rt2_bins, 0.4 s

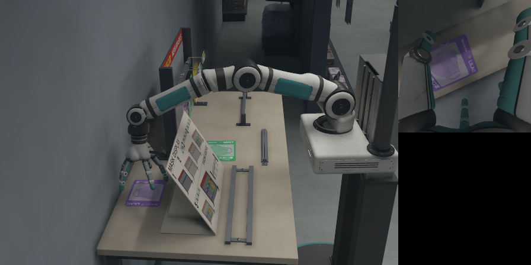R 782 140 88, 1 23 -97, 98 19 6, 158, tips 0 -90 146, 113 -36 129, 53 73 146, -53 73 147, -111 -36 131. Base. Camera 473 1544 1057, 5 -88 -48, -100 -4 -5

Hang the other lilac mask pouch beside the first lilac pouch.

0 128 128 111 126 129 128 0 128 128 128 128 128 128 128 128 128 128 128 128 128 128 128 128 128 128
